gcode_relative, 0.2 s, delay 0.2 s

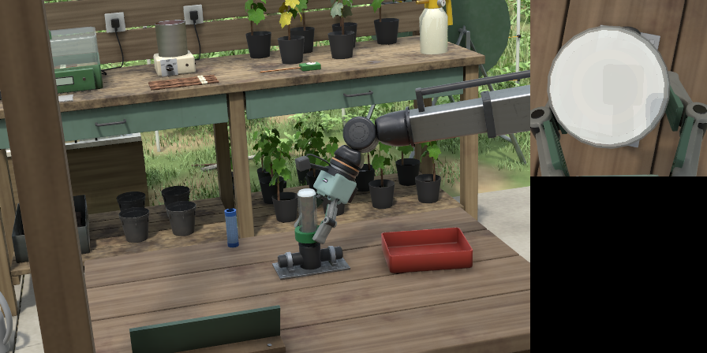R 872 -30 80, 51 27 -82, 46 -89 0, 72. Base. Camera 834 1679 770, 7 -95 -31, -100 -5 -7

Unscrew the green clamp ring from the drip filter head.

G91 G1 X0.2 Y0.5 Z0.2 A-0.1 B-0.3 C-16.1 S71.9
